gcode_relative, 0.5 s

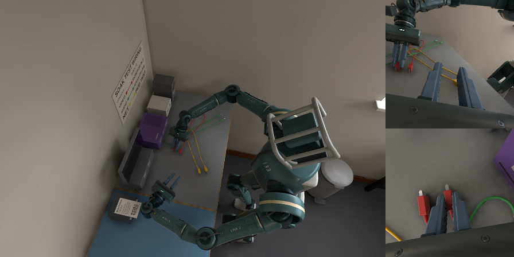R 580 -116 18, 17 55 -82, 96 -29 0, 10. L 513 107 134, -40 -91 -6, -92 40 -1, 24. Base. Camera 373 539 1271, 9 -54 -84, -98 -21 4

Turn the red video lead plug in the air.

T1 G91 G1 X-17.3 Y-4.5 Z38.5 A0.5 B0.0 C-0.8 S0.0
T2 G91 G1 X-1.8 Y-55.7 Z0.4
